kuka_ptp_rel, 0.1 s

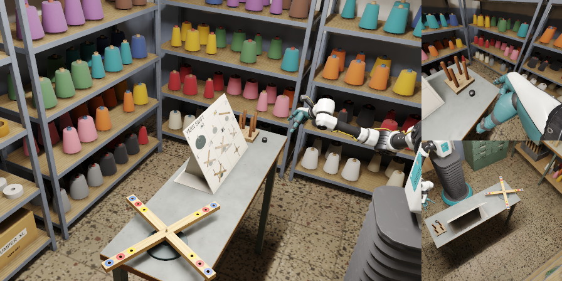R joints 10 52 106 16 -80 100, 502 -537 145, 52 9 -85, 19 -98 2, 72, tips 15 -12 123, 15 105 124, 6 44 74, -10 40 66, -21 39 60. Torso joints 354. Base. Camera 493 1161 1044, 20 -83 -52, -96 -26 6

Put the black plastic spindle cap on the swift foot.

PTP_REL {A1 0.11, A2 -0.14, A3 -0.03, A4 -0.10, A5 -0.08, A6 -0.12}
GRIP(71.1)
SET_base({forward -0.9, left -2.6, turn_left -0.11})
